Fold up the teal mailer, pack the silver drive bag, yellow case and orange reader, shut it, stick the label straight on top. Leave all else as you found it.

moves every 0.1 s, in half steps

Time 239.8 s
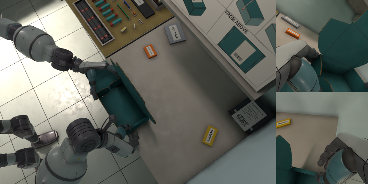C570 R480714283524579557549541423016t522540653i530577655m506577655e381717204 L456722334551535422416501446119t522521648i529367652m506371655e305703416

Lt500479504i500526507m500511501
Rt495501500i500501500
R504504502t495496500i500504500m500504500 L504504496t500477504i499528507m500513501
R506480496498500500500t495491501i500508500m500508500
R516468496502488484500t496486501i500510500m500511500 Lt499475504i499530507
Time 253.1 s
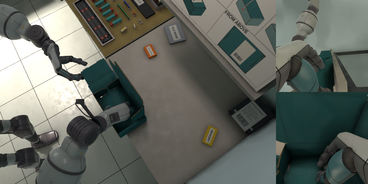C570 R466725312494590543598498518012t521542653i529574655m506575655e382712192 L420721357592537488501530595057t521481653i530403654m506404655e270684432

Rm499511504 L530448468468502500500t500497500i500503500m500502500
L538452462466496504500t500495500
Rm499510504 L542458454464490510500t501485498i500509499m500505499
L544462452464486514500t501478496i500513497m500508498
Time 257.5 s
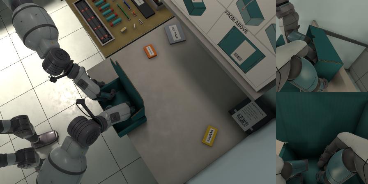C570 R467725313494590544598498518012t521542653i529574655m506574654e382712192 L451724333550582528445504584020t522456653i530413655m505417655e344658431

L502500502498500498500t503472488i500522494m501513495
Rm499502501 Lt504467485i499524493m501514495
Li499522493
Lt503468485
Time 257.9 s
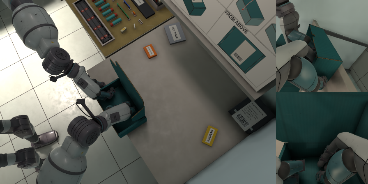C570 R467726313494590543598498518012t521542653i529574655m505574654e382712192 L450724334551581528446505584004t523449651i529425652m506424653e343658431

Rm500502502 Li500512496m500509497
L502496496498500498500t502472487
L500494498488500490500
Rm500502503 L498494500478500482500t502471487i500513496m500511496
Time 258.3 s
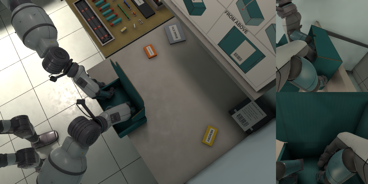C570 R467726312494590543598498518011t521542653i529574655m506574654e382712192 L450724334554581524446512583004t523448651i530425652m506423654e341660432

L498494500482500486500
Rm499503503
Li499514495m501513494
hold
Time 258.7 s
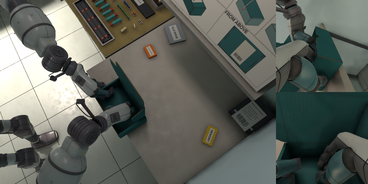C570 R467725312494590543598498518011t521542653i529574655m506573654e382712192 L450724334557580519447518583004t522448651i530425653m506423654e335664433

Rm500504503
hold
L502496496502500500500
L504502494510500508500
R496514502m499505503 L508506492520500516500
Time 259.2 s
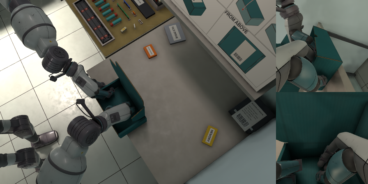C570 R467726312494590543598498518012t521542653i529574655m506574654e382712192 L450724334556580522446514583004t522448651i529425653m506423654e338662432

R498500504500504504500 L508506490526500522500e576450478
R498488506500508504500 L506510492528498524500e578452472
R500488506 L504510496520498516500
Rm501498498 L500510500508500508500
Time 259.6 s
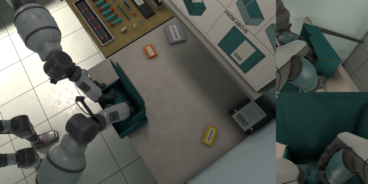C570 R466724313494590543599500515014t521542653i529574655m505578657e382712194 L451724333545582537446492584003t522448651i529424653m506425653e351653428

Rm501497498
Rm501497498
R502500500m500498499
hold
